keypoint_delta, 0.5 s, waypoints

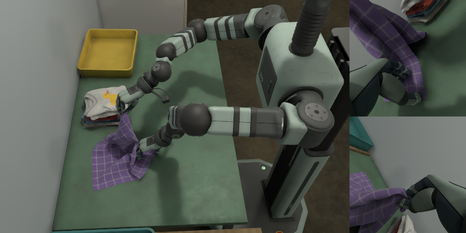R -187 957 771, -35 92 -16, -83 -38 -41, 0, tips 12 31 105, 18 41 105, 4 41 106, -10 38 102. L -108 1127 710, -4 100 0, 100 4 3, 45, tips 12 -10 104, 18 -67 105, 3 -68 105, -10 -65 102. Base. Camera 1920, -1 79 62, 100 1 0

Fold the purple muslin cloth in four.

R500500500t505534482i497480490m500489494r500500500 L501502500481500498516501499t501487500i500505500m500504500r500505500 B500500500
